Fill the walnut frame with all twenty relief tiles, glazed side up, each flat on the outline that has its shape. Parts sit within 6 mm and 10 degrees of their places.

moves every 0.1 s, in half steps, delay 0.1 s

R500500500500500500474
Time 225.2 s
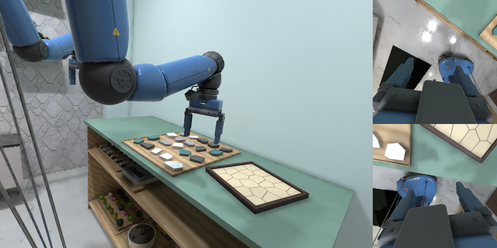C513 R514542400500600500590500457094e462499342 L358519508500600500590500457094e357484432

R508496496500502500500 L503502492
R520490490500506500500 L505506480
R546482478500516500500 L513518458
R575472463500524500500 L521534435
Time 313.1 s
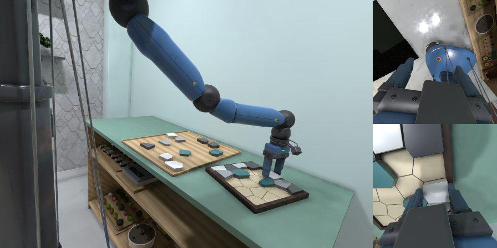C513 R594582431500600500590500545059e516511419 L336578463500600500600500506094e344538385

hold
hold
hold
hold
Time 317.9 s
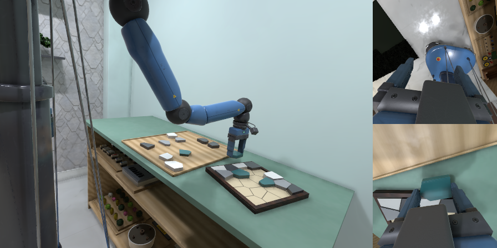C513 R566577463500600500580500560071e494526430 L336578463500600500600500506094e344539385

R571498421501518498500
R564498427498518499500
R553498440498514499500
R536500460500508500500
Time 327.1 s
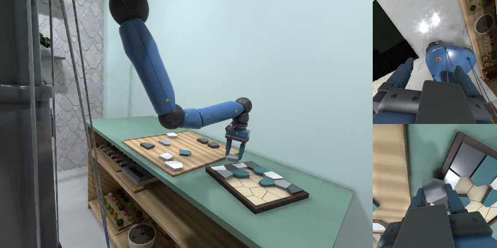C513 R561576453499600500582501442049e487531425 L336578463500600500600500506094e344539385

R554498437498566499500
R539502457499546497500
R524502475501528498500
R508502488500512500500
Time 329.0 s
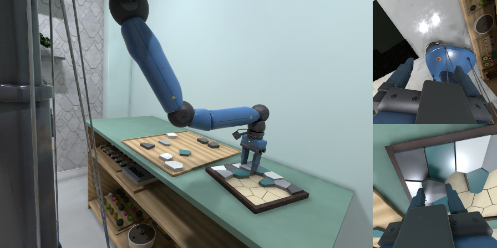C513 R573580440500600500547500412049e495527421 L336578463500600500600500506094e344539385

R498510499
R500504500500500500510
R500502500500500500504
hold
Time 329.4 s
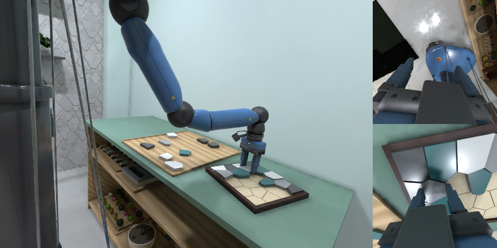C513 R573583440500600500547500412049e495527421 L336578463500600500600500506094e344539385

hold
hold
hold
hold
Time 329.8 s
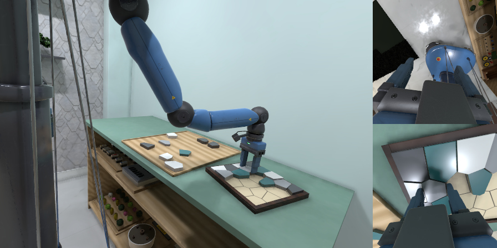C513 R573583440500600500547500412053e495527421 L336578463500600500600500506094e344539385

hold
R500490500
R497482501
R486480510500506500500
R469484521500512500509
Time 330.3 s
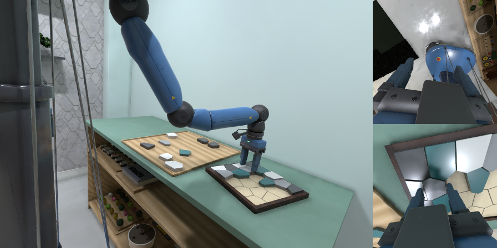C513 R572580440500600500546500411053e495527421 L336578463500600500600500506094e344539385

R443490541500522500500
R416496562500532500500
R402500573500538500500
R397500576500540500500
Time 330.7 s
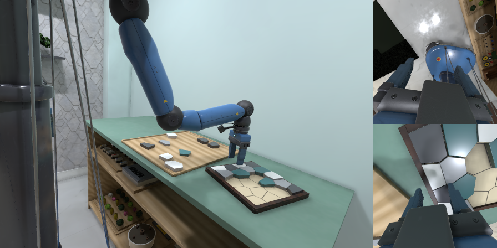C513 R558579451500600500528500404062e486532422 L336578462500600500600500506094e344539385

R395500575500542500500
R395500575502542501500
R394500577502540501500
R394500577501540503500
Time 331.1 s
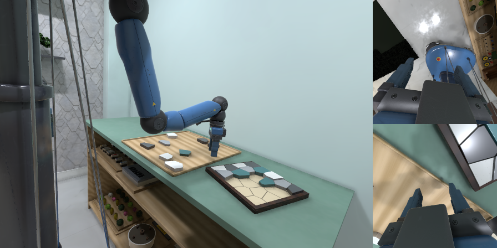C513 R534578468501600500497500400062e471536423 L336578463500600500600500506094e344539385

R394500577501542503500
R394500577500542500500
R393502579500542500500
R395500579502540501500
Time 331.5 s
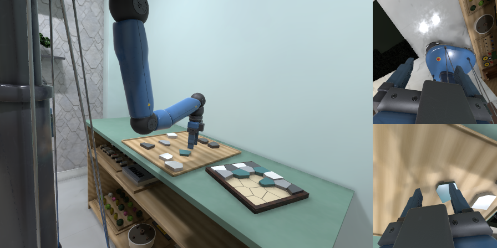C513 R510578484501600499466500406062e462538424 L336578463500600500600500506094e344539385

R395500579501540503500
R396502578501540503500
R407510569502536501500
R422516559502532501500
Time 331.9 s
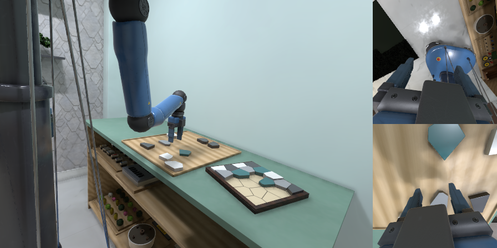C513 R487579501500600499439500420062e458538428 L336578463500600500600500506094e344539385

R445516542502522501500
R468512525502512501500
R485508512
hold
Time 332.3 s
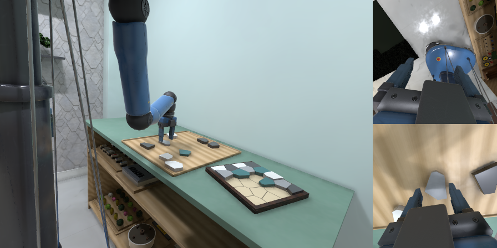C513 R477582509500600500429500430062e456537432 L336578463500600500600500506094e344539385

hold
hold
R500498500500502500500
R500500500
R500510500
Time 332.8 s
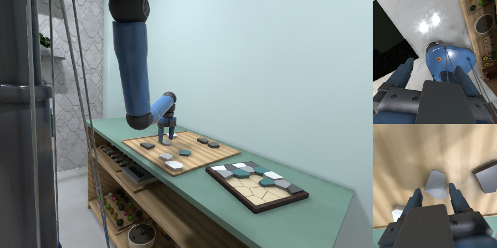C513 R477582509500600500428500431062e456537433 L336578463500600500600500506094e344539385

R500520500
R500516500
hold
hold
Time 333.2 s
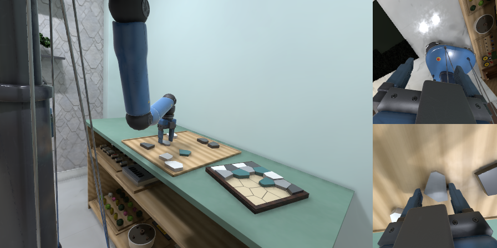C513 R477585509500600500428500431062e456537432 L336578463500600500600500506094e344539385

R501498498500500500481
hold
R500500500
hold
hold
